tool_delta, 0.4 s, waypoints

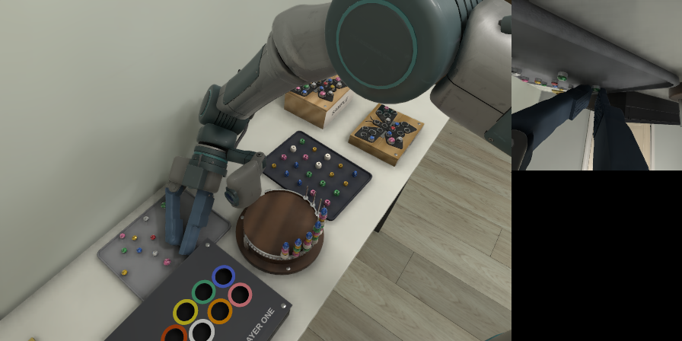R -125 543 269, -27 51 -82, 92 -11 -37, 10. Base. Camera 565, 0 78 63, 100 0 0

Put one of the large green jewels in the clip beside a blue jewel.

R499500500500501499515 B500500500
